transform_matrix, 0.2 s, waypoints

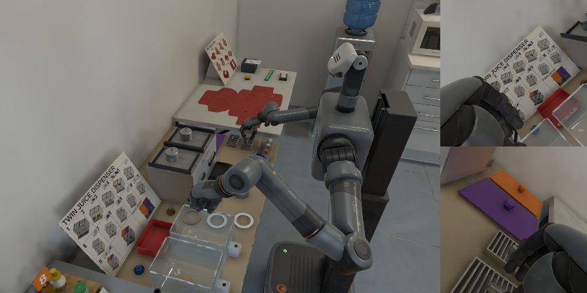R 448 -441 62, 6 -1 -100, 100 -5 6, 24, tips 16 27 124, 25 67 125, 6 67 125, -13 40 67. L 450 429 376, 9 -1 -100, -98 18 -9, 17, tips 17 -30 123, 25 -64 124, 6 -63 125, -13 -40 66. Base. Camera 247 1094 1115, 19 -79 -59, -97 -24 1
right matrix: 0.052 0.997 0.063 0.448 0.999 -0.051 -0.005 -0.441 -0.002 0.063 -0.998 0.062; gripper: 0.024; thumb: 0.016 0.027 0.124; index: 0.025 0.067 0.125; middle: 0.006 0.067 0.125; ring: -0.013 0.040 0.067
left matrix: -0.179 -0.980 0.085 0.450 -0.984 0.179 -0.014 0.429 -0.002 -0.086 -0.996 0.376; gripper: 0.017; thumb: 0.017 -0.030 0.123; index: 0.025 -0.064 0.124; middle: 0.006 -0.063 0.125; ring: -0.013 -0.040 0.066
base: 0.000 0.000 0.000

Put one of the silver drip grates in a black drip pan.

right matrix: 0.052 0.997 0.062 0.448 0.999 -0.052 -0.005 -0.441 -0.002 0.062 -0.998 0.044; gripper: 0.014; thumb: 0.016 0.032 0.124; index: 0.024 0.061 0.125; middle: 0.006 0.063 0.125; ring: -0.013 0.040 0.066
left ring: -0.013 -0.040 0.067
